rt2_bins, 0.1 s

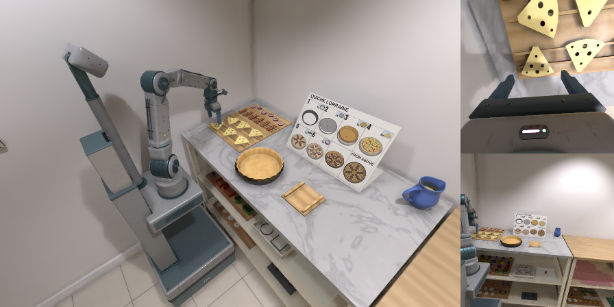R 470 173 72, 0 1 -100, -5 -100 0, 99. Base. Camera -109 -882 820, 40 64 -65, 80 -60 -10

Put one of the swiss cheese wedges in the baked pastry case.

0 128 128 121 128 128 126 27 128 128 128
